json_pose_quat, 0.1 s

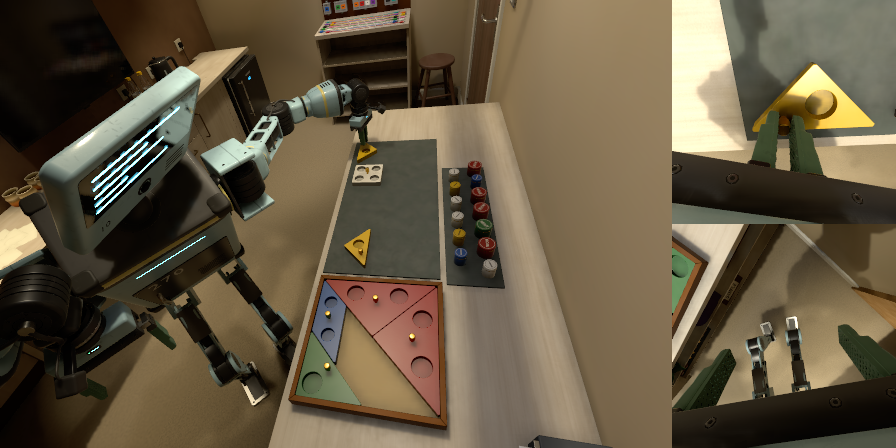R 413 -129 274, 0 0 -100, 0 -100 0, 110. L -65 804 47, 0 0 -100, 40 -92 0, 13. Base. Camera 850 71 767, -62 35 -70, 62 76 -17
{"right": {"position": [0.413, -0.129, 0.274], "rotation": [0.000, -1.000, 0.001, 0.000], "gripper": 0.110}, "left": {"position": [-0.065, 0.804, 0.047], "rotation": [0.001, -0.979, -0.204, -0.002], "gripper": 0.013}, "base": [0.000, 0.000, 0.000]}

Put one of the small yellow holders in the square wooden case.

{"right": {"position": [0.413, -0.128, 0.274]}, "left": {"position": [-0.065, 0.804, 0.050], "gripper": 0.000}}
